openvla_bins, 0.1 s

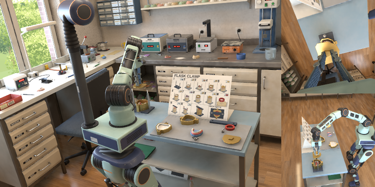R -15 -82 2079, 12 92 36, -50 37 -78, 22. Base. Camera 893, -13 -92 -36

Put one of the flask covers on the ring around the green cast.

129 133 130 127 128 127 24 128 128 128
